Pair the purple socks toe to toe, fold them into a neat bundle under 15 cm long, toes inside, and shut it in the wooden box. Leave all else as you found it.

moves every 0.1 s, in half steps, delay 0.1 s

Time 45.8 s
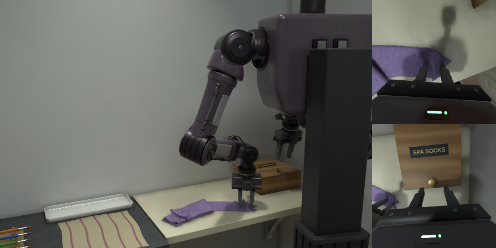C511 R601614623490597522591500542050e648575532 L555650580501600506599500487031e508570509

L487504500500500500490
L487504500
L489504497500500500490
L493504496500500500490
L497504497500500500492
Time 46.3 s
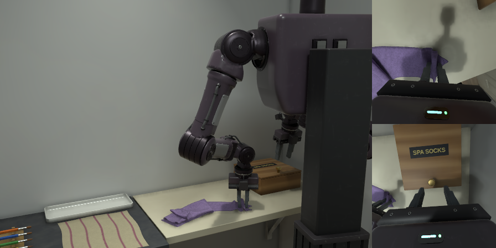C511 R601614623490597522591500542050e648575532 L552650580501600506599500487011e507570508

L499504496500500500494
hold
hold
L488472493506490500500
L473438487513478500500
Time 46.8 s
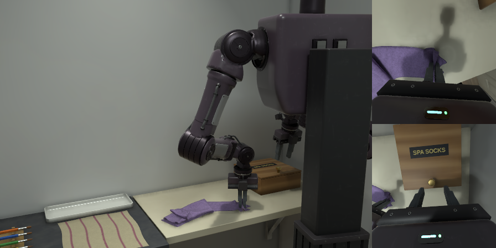C511 R601614623490597522591500542050e648575532 L551647580501600507600500490004e506569506

L458420483516474499500
L446418478517472501500e463464438
L436422475517470501500e459456437
L430430475516470499500e459448433
L426450474515468494500e454436436
